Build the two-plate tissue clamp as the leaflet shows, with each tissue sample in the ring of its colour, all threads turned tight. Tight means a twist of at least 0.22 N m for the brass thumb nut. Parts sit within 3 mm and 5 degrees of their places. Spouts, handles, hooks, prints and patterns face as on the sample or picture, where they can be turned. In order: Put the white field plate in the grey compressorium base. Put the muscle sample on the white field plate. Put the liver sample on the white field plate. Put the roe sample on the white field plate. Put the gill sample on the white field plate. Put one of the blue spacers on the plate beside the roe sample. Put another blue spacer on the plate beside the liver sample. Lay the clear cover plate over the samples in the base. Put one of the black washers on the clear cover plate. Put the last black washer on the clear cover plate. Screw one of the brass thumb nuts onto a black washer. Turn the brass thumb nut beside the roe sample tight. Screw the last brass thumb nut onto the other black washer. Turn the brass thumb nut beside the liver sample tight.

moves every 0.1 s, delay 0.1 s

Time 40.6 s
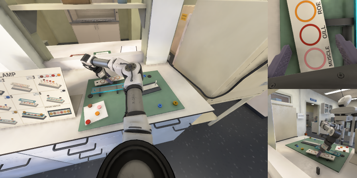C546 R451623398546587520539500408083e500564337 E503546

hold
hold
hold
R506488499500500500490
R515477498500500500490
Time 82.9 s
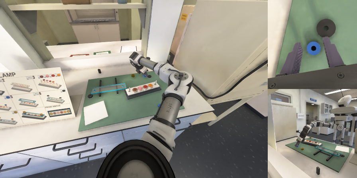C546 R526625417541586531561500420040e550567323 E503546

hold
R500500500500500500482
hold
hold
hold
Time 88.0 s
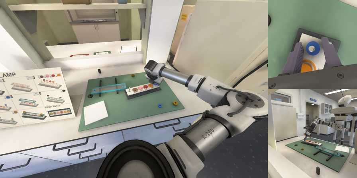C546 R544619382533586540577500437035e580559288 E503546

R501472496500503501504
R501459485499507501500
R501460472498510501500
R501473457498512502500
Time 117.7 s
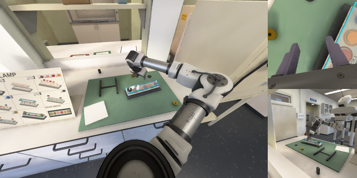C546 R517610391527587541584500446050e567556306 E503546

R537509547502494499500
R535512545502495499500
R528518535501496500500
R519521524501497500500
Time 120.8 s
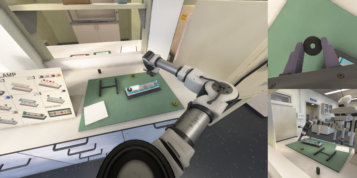C546 R539612401528585544584500446032e572561301 E503546

R509483451499509500500
R508491459499507500500
R506500470499505500500
R503503484
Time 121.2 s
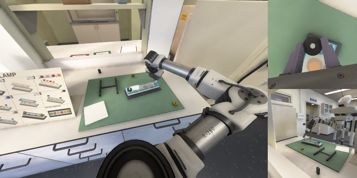C546 R543607383532586540578500438032e579555289 E503546

R501502494
hold
hold
R500502500
R500504500
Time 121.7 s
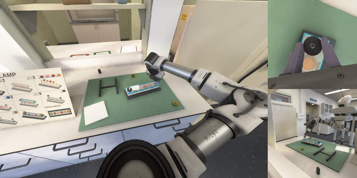C546 R543608380533586539577500437032e580555286 E503546

R500505500
R500505500
R500506500
R500506500
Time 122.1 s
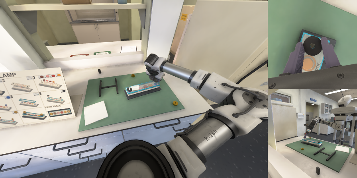C546 R543610380533586539578500437032e580555286 E503546

R500506500
R499506500
R500506500
R500506500
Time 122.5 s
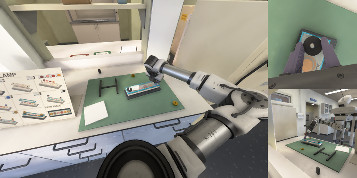C546 R543612380533586540578500437032e580557286 E503546

R500505500
R499505500
R500504500500500500513
hold
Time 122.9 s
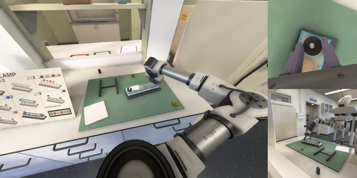C546 R543614381533586539577500437032e580558287 E503546

hold
R500501500
hold
hold
hold
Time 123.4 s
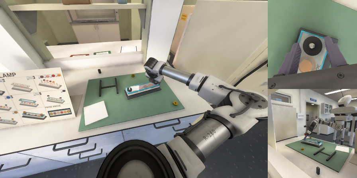C546 R543614381533586540577500437045e580558287 E503546

hold
R502489497499496501500
R504479493498490502500
R512476484495479504500e514501467
R518483475491469505500e519509455
R522492470489464504500e519515453
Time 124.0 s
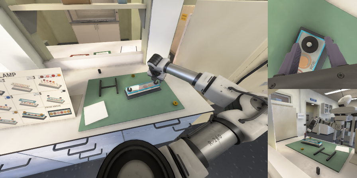C546 R545608378525588541586500448045e583557280 E503546

R521498469489462503500e514517461
R519503470489462502500
R519505470488462500500
R518506470488462498500
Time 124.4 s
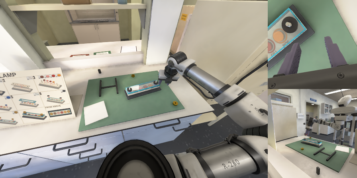C546 R553607365501594534600500497045e589563264 E503546

R518506469488462497500
R519506469489462496500
R519507468490462494500
R520510466491462493500
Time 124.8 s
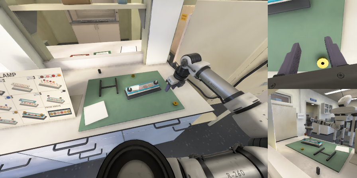C546 R561609353491598516588500547045e591566258 E503546

R520514466492463492500
R517518472493470493500
R512519481495478494500
R505513490498488497500
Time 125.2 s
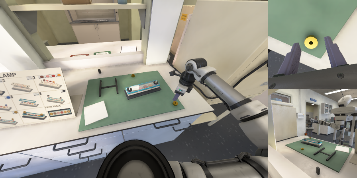C546 R568614340497600502556500583045e591568252 E503546

hold
hold
hold
hold
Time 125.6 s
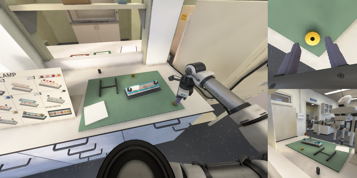C546 R570617338500600500547500588045e592569250 E503546

R500510501499500499500
R500520500499499499500
R500523500
R500519500
R500510500
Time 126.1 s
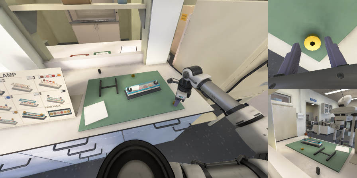C546 R570623338500600499546501589045e592571251 E503546

R500504500
hold
R500500500500500500482
R500500500
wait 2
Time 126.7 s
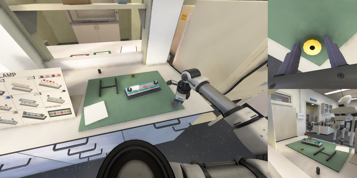C546 R570626338500600499546500589045e592572251 E503546

hold
hold
hold
hold
R497487505500493500490e500500505
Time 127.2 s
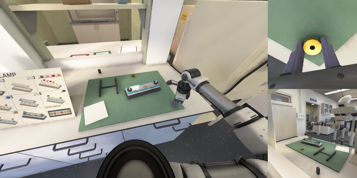C546 R570626338500600499546500589031e592572251 E503546

R494475510500483500490e499494512
R487468521500468500490
R482470529500455500500
R478474534500448501500
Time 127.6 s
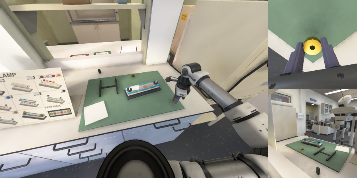C546 R568620341500600500532500595031e591570256 E503546

R478479534500447500500
R478481534500447500500e489481535
R479482533500447500500e487481535
R479482533500447500500e486489536
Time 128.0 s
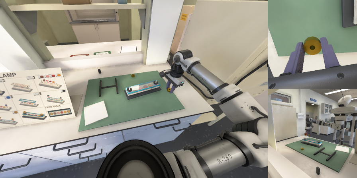C546 R559609355500600500455500589031e588566271 E503546

R478483534500447500500e483487537
R477484537500446500500e480482536
R476485537500448500500
R479495533500456500500
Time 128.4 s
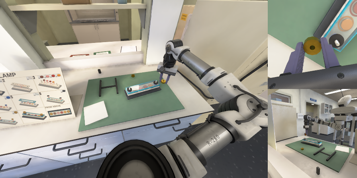C546 R550602369500600499407500536031e581559286 E503546

R483504526500467500500
R491506515501481500500
hold
hold
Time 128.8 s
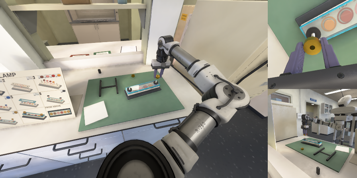C546 R543602380500600499401500488031e575560297 E503546

hold
hold
R500509500499494500500
R500518500500488500500
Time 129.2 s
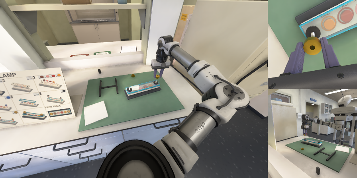C546 R543602380500600500401500487031e575560297 E503546

R499522500500489500500
R500519500500495500500
R500511500
hold
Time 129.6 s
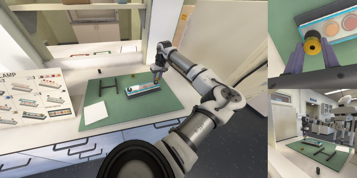C546 R543609380500600500403500475031e576564297 E503546

hold
hold
R500501500500523500500
R500502500500546500500
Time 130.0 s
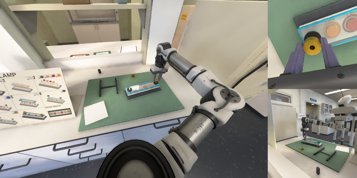C546 R543610380500600500403500476031e576565297 E503546

R500503500500559500500
R500503500500560500500
R500502500500561500500
R500501500501561499500
